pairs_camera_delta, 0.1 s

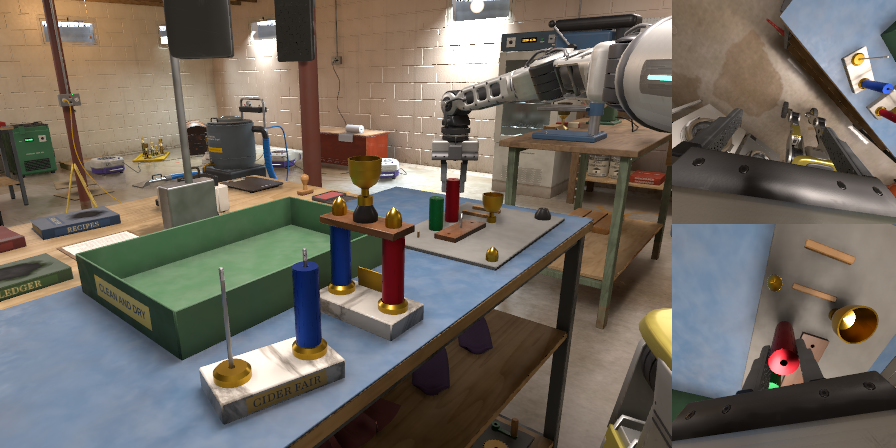R 297 -93 1252, 2 95 30, 98 4 -19, 33. L -35 -87 223, 3 95 30, 19 -30 93, 110. Base. Camera 1245, -3 -95 -30

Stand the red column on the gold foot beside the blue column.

R: position x=-2 y=-29 z=-10 grip=-10 | L: position x=+0 y=+0 z=+0 | base forward=+0 left=+0 turn_left=+0.0
